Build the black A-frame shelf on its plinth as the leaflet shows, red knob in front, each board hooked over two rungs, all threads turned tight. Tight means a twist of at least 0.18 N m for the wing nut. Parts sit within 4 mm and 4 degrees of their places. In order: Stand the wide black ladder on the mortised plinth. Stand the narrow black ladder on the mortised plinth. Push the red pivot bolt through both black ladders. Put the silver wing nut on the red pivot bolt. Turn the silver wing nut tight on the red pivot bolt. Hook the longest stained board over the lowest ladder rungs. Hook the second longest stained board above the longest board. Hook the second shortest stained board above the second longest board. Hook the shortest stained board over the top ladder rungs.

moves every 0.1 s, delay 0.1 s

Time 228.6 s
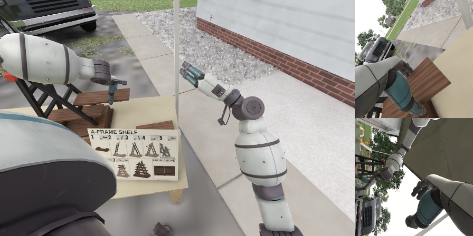C550 R514573368454503589433433468064t521516653i534600654m509600654e581641236 L400630405470595496516501401102t522501653i530379655m506379654e349517312 E534550

L500499500
L498499500
L491499498
L482499496e497489491
L477499495e497485489
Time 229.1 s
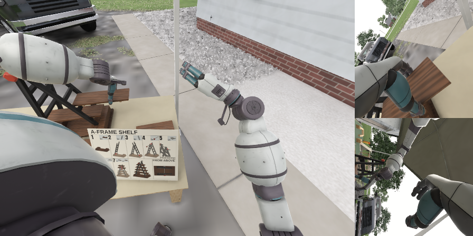C550 R514573368454503589433433468064t521516653i534600654m509600654e581641236 L398630404470595496516501401102t522501653i530379655m506379654e349514311 E534550

L475499494
L474500494
L474499495
L475499495
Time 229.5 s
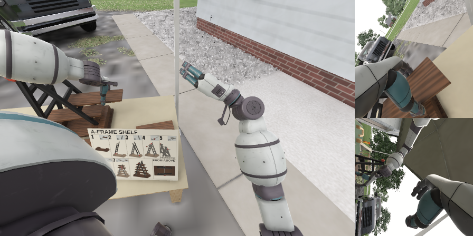C550 R514573368454503589433433468064t521516653i534600654m509600654e581641236 L387630402470595496516501401102t522501653i530379655m506379654e349507306 E534550

L475500495
L474500495t499471500i499518502
L474500495
L475499495
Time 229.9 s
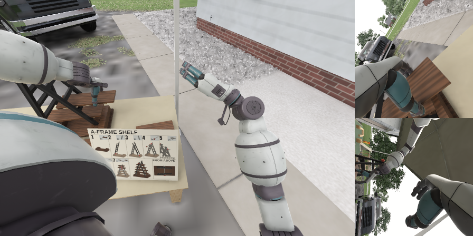C550 R514573368454503589433433468064t521516653i534600654m509600654e581641236 L376630400470595496516501401102t521501653i530379655m506379654e349501303 E534550

L475499495
L475500495500500500500
L475500496
L479503496
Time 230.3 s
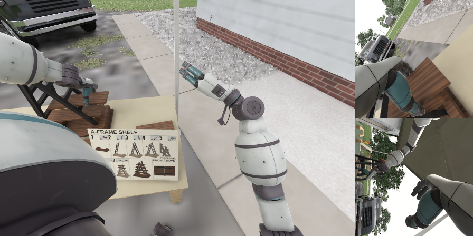C550 R514573368454503589433433468064t521516653i534600654m509600654e581641236 L365630398470595496516501401102t521501653i530379655m506379654e348497300 E534550

L484506497500500499500
L491508499
L497508500501500499500
L500506499
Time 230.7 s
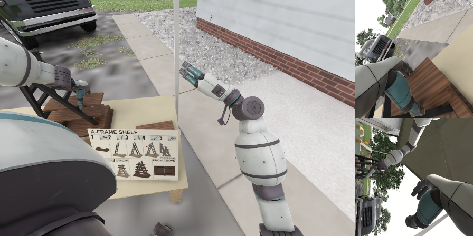C550 R514573368454503589433433468064t521516653i534600654m509600654e582641236 L359633397472596497516501401102t521501653i530379655m506379654e348498299 E534550

hold
hold
L501499500
Lt500478501i500513502m500508500
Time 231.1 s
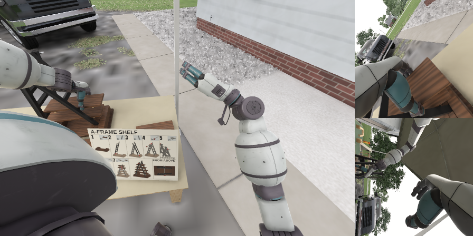C550 R514573368454503589433433468064t521516653i534600654m509600654e581641236 L359634397472596497516502401102t521501653i530379655m506379654e348499299 E534550

Lt500493501i500504501m500503500
L500500500t500501500i500499500m500499500
hold
Li500499500m500499500
Lt500499500m500499500
Lt500502500i500499500m500497500
Lt500506500i500497500m500494500
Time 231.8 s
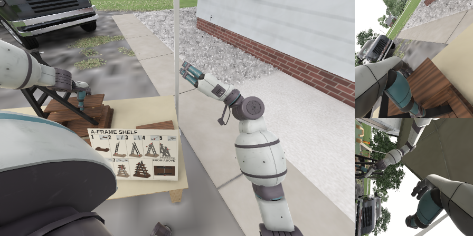C550 R514573368454503589433433468064t521516653i534600654m509600654e581641236 L359634397472596497516502401108t521505653i530376655m506376654e348499299 E534550

Lt500510499i500496500m500493500
Li500495499
Lm500498500
hold
hold
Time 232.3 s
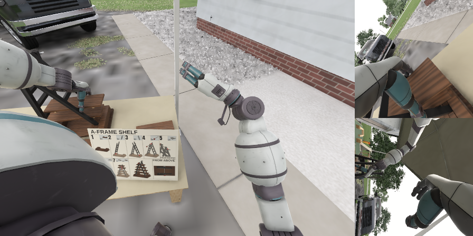C550 R514573368454503589433433468064t521516653i534600654m509600654e581641236 L359634397472596497516502401119t521515652i530370654m506370655e348499299 E534550

Lt500499500
L501500500
L507500501500500498500
L513500502500500496500
L520500504501500494500
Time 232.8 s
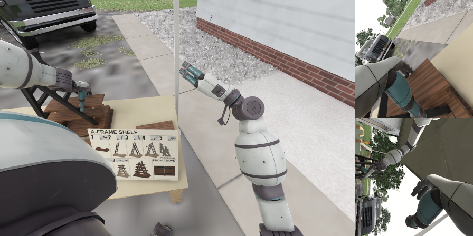C550 R514573368454503589433433468064t521516653i534600654m509600654e581641236 L362634398474597497516501401119t521513652i530370654m506370655e348499300 E534550

L524500504501500493500
L524499504501500493500
L522499505501500493500
L520499504501500494500
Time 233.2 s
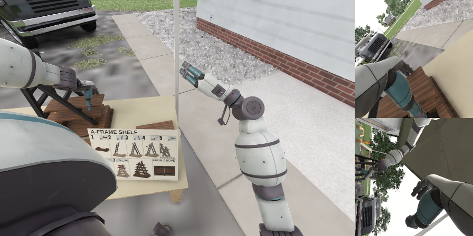C550 R514573368454503589433433468064t521516653i534600654m509600654e581641236 L372634399484599499516501401119t521513652i530370654m506370655e347501300 E534550

L516500503500500495500
L509500501
hold
hold
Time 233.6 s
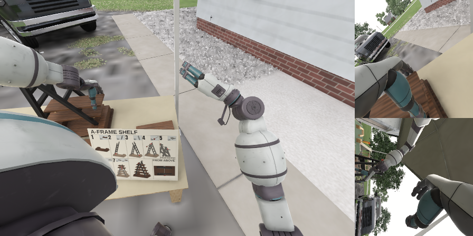C550 R514573368454503589433433468064t521516653i534600654m509600654e581641236 L377634400489599499516501401119t521513652i530370654m506370655e347502300 E534550

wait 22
Lt500496501i500501500m500501500
Lt500490502i500504501m500504500
Lt500490501i500505501m500505500
Lt500493501i500507501m500505500
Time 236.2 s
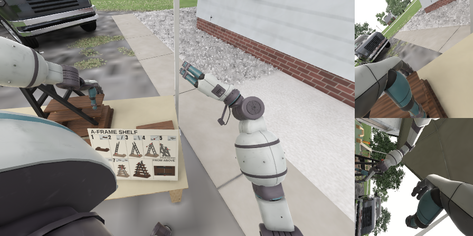C550 R514573368454503589433433468064t521516653i534600654m509600654e581641236 L377634400489599499516501401114t521507653i530373654m506372654e347502300 E534550

Lt500495500i500506500m500505500
Lt500501500i500499500m500505500
Lm500505500
Lt500497500i500503500m500501500
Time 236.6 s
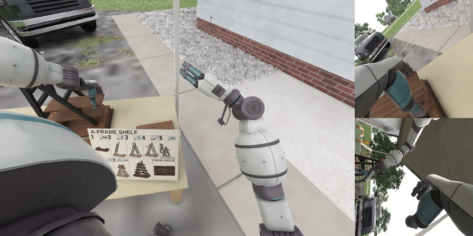C550 R514573368454503589433433468064t521516653i534600654m509600654e581641236 L377634400489599499516501401108t521504653i530376655m506378654e347502300 E534550

Lt500484501i499511501m500503500
L500500500t501474502i499517502m500506501
Lt501470501i499518502m500509500
Lt501472501
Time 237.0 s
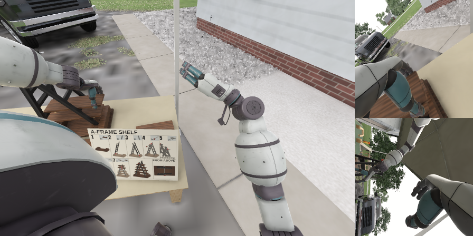C550 R514573368454503589433433468064t521516653i534600654m509600654e581641236 L377634400489599499516500401103t521501653i530379655m506378655e347502300 E534550

Lt501471500i500520502m500511500
Lm500510500
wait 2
L497503500500500503500
L492507500499500508500
L486507499499499507500
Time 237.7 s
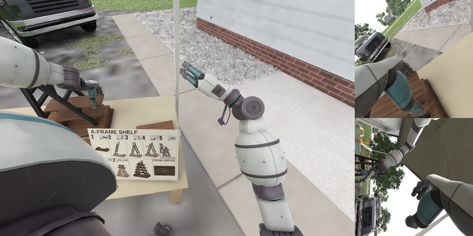C550 R514573368454503589433433468064t521516653i534600654m509600654e581641236 L375636400483599498516501401102t522501653i530379655m506378654e347503302 E534550

L482503498
L480499497500500501500
L480498496
L481499496
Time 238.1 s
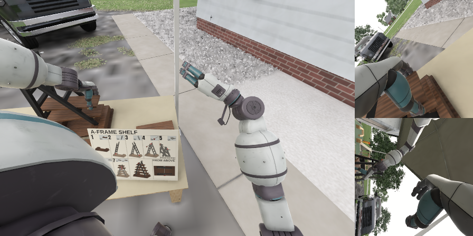C550 R514573368454503589433433468064t521516653i534600654m509600654e581641236 L367636399480598497517500401102t522501653i530379655m506379654e347501301 E534550

L482499497501500499500
L484499498501500497500
L487497498501500494500
L492497499501500495500t499471500
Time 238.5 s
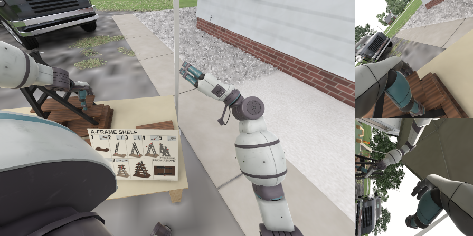C550 R514573368454503589433433468064t521516653i534600654m509600654e581641236 L361635398485599498517500401102t522501653i530379655m506379654e347498298 E534550

L496499499501500497500
hold
hold
L501499501t500474501i500517502
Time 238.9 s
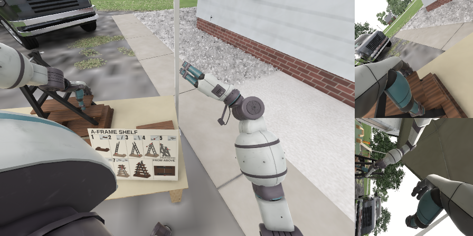C550 R514573368454503589433433468064t521516653i534600654m509600654e581641236 L360635398488599498517501401102t521501653i530379655m506379654e347498297 E534550

Lt500488501i500508501m500504500
L501499500t501500500i500499500m500499500
L503498500
L509494501t501500500i500499500m500499500
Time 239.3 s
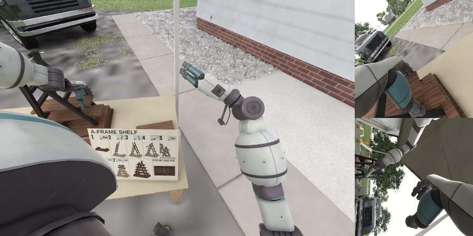C550 R514573368454503589433433468064t521516653i534600654m509600654e581641236 L361634398488599498517501401106t521503653i530377654m506377654e347498297 E534550

L516490503t500500501m500499500
L524486505t500501500i500499500m500498500
L529484505t500506500i500499501m500495500
L531483505t500509499i500493499m500493500
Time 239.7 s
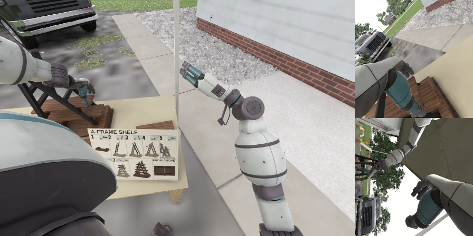C550 R514573368454503589433433468064t521516653i534600654m509600654e581641236 L370629399488599499517501401110t521506653i530375654m506374654e348496297 E534550

L527485505t500508498i500495499m500495500
L516491503t500504499
L505497501
hold
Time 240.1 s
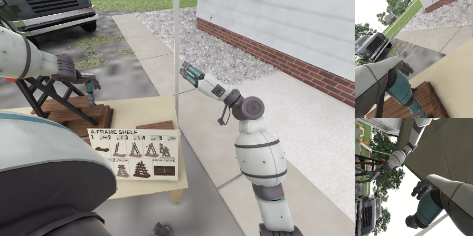C550 R514573368454503589433433468064t521516653i534600654m509600654e581641236 L378624401487599499517501401119t521513652i530371654m506370654e349495298 E534550

hold
L511507503495506500500
L521514505489511501500
L524517505488514501500
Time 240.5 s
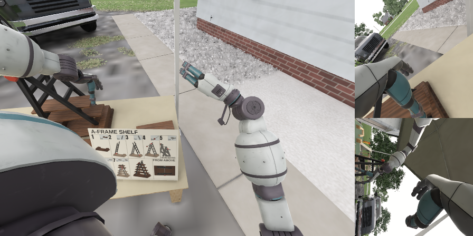C550 R514572369455503589433433468064t521516653i534600654m509600654e582641237 L382627401486599492509493401119t521514652i530370654m506370654e352495304 E534550

L522514503489515501500
L519510500490516501500
L516508497491517501500
L515507496492517501500
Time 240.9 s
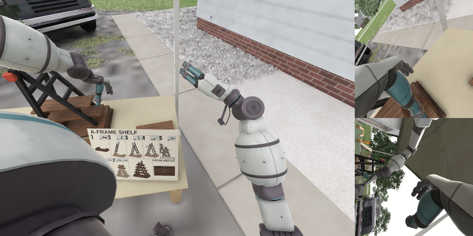C550 R514573368455503589433433468064t521516653i534600654m509600654e581641236 L390632401481596481486478404119t521514652i530370654m506370654e356496312 E534550

L515508496492517501500
L515508496492517500500
L514507495493516500500
L508504497496510500500
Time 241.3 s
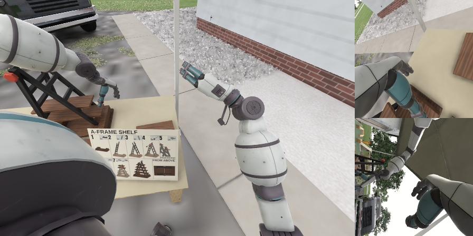C550 R514573368455503589433433468064t521516653i534600654m509600654e581641236 L396635398474593476463467413119t521514652i530370654m506370654e356501315 E534550

hold
hold
hold
L506503498500508498500
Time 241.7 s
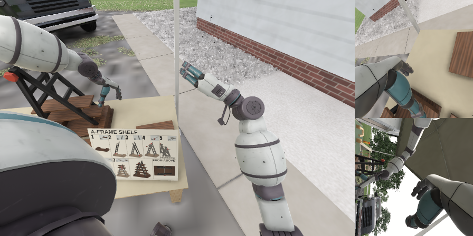C550 R514572368454503589433433468064t521516653i534600654m509600654e581641236 L397636398473593475461466415119t521514652i530370654m506370654e356502316 E534550

L512505495499516497500
L515506494499518497500
L514506493500518497500
L514507493500518496500
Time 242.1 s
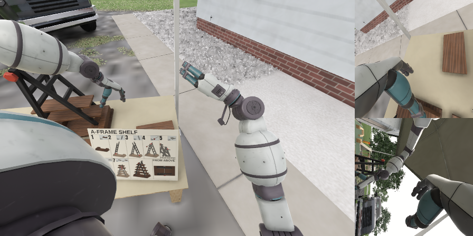C550 R514573368454503589433433468064t521516653i534600654m509600654e581641236 L402638396472594482439468428119t521514652i530370654m506370654e354506315 E534550

L514507494499518496500
L514506494499518496500
L514507494499518497500
L514506494499518497500
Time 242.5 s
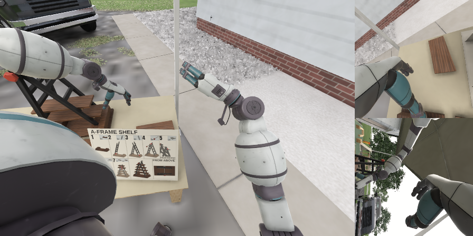C550 R514573368454503589433433468064t521516653i534600654m509600654e581641236 L408641394472595489420471447119t521514652i530370654m506370654e352512314 E534550

L514507493499518496500
L514506493499518496500
L514506494499518497500
L514506494499518497500
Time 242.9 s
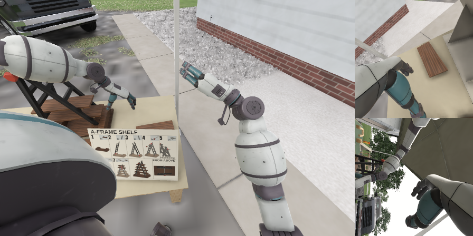C550 R514573368454503589433433468064t521516653i534600654m509600654e581641236 L415644391475597495408474471119t521514652i530370654m506370654e350520315 E534550

L514507494499518496500
L513507494499518496500
L513506494499518497500
L514506494500518497500
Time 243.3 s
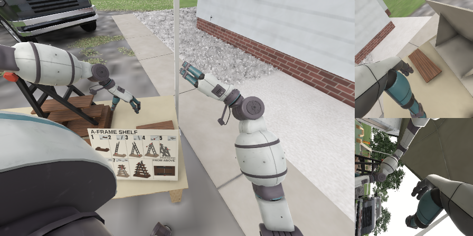C550 R514573368454503589433433468064t521516653i534600654m509600654e581641236 L420646389479598500402479498119t521514652i530370654m506370654e350527317 E534550

L514506494500518497500
L513507494499518497500
L514506494499518497500
L514506494499518497500
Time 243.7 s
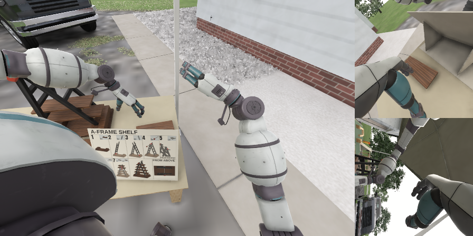C550 R514573368454503589433433468064t521516653i534600654m509600654e581641236 L427649386484599505404484524119t521514652i530370654m506370654e351535319 E534550

L513506494499518497500
L513507494499518497500
L514507494499518497500
L514507495499518497500
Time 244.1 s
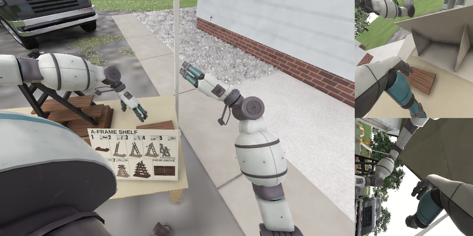C550 R514573368454503589433433468064t521516653i534600654m509600654e581641236 L433652384491599508414488550119t521514652i530370654m506370654e353543322 E534550

L513506495499518497500
L513506494499518497500
L514506494499518497500
L514507495500518497500
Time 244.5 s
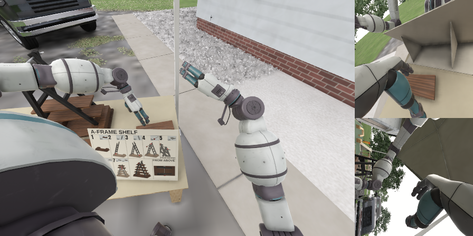C550 R514573368454503589433433468064t521516653i534600654m509600654e581641236 L439654381498600508430493571119t521514652i530370654m506370654e356553325 E534550

L513507495500519497500
L513507494499518497500
L514507495499518497500
L514506495499518497500
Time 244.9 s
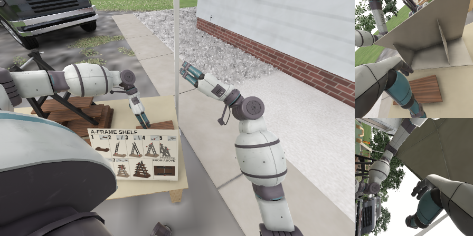C550 R514573368455503589433433468064t521516653i534600654m509600654e581641236 L445657379506600507452497588119t521514652i530370654m506370654e361562328 E534550

L514506495500518498500
L514507495500518498500
L513506495499517497500
L507504497499511498500
